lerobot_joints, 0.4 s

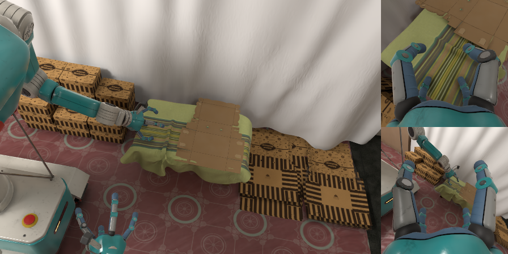R joints 43 23 -10 90 105 -88 32, 457 -71 446, -31 94 -15, 90 25 -35, 126, tips 0 -73 123, 72 0 123, 0 72 123, -72 0 123. L joints 7 15 -3 103 148 47 16, 465 411 231, 67 41 -62, 74 -37 56, 90, tips 0 52 123, 51 0 123, 0 -51 123, -52 0 123. Torso joints 19. Camera 661 -401 1263, -4 63 -78, 99 15 7
{"right_j1.pos": 43.4, "right_j2.pos": 23.0, "right_j3.pos": -10.4, "right_j4.pos": 89.5, "right_j5.pos": 104.7, "right_j6.pos": -88.4, "right_j7.pos": 31.6, "right_grip.pos": 100, "right_thumb_x.pos": 0.0, "right_thumb_y.pos": -72.5, "right_thumb_z.pos": 123.2, "right_index_x.pos": 72.4, "right_index_y.pos": 0.0, "right_index_z.pos": 123.3, "right_middle_x.pos": 0.0, "right_middle_y.pos": 72.4, "right_middle_z.pos": 123.3, "right_ring_x.pos": -72.4, "right_ring_y.pos": 0.0, "right_ring_z.pos": 123.3, "left_j1.pos": 7.3, "left_j2.pos": 14.5, "left_j3.pos": -3.0, "left_j4.pos": 102.8, "left_j5.pos": 148.0, "left_j6.pos": 46.7, "left_j7.pos": 15.5, "left_grip.pos": 71, "left_thumb_x.pos": 0.0, "left_thumb_y.pos": 51.7, "left_thumb_z.pos": 123.3, "left_index_x.pos": 51.4, "left_index_y.pos": 0.0, "left_index_z.pos": 123.1, "left_middle_x.pos": 0.0, "left_middle_y.pos": -51.3, "left_middle_z.pos": 123.4, "left_ring_x.pos": -51.7, "left_ring_y.pos": 0.0, "left_ring_z.pos": 123.1, "t1.pos": 18.9}

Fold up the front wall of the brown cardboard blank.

{"right_j1.pos": 43.4, "right_j2.pos": 23.0, "right_j3.pos": -10.4, "right_j4.pos": 89.5, "right_j5.pos": 104.6, "right_j6.pos": -88.4, "right_j7.pos": 31.6, "right_grip.pos": 100, "right_thumb_x.pos": 0.0, "right_thumb_y.pos": -72.5, "right_thumb_z.pos": 123.2, "right_index_x.pos": 72.3, "right_index_y.pos": 0.0, "right_index_z.pos": 123.3, "right_middle_x.pos": 0.0, "right_middle_y.pos": 72.3, "right_middle_z.pos": 123.3, "right_ring_x.pos": -72.3, "right_ring_y.pos": 0.0, "right_ring_z.pos": 123.3, "left_j1.pos": 7.0, "left_j2.pos": 14.5, "left_j3.pos": -3.0, "left_j4.pos": 102.8, "left_j5.pos": 148.0, "left_j6.pos": 46.5, "left_j7.pos": 15.6, "left_grip.pos": 72, "left_thumb_x.pos": 0.0, "left_thumb_y.pos": 51.2, "left_thumb_z.pos": 122.8, "left_index_x.pos": 51.8, "left_index_y.pos": 0.0, "left_index_z.pos": 123.1, "left_middle_x.pos": 0.0, "left_middle_y.pos": -51.9, "left_middle_z.pos": 123.4, "left_ring_x.pos": -51.2, "left_ring_y.pos": 0.0, "left_ring_z.pos": 123.2, "t1.pos": 18.9}
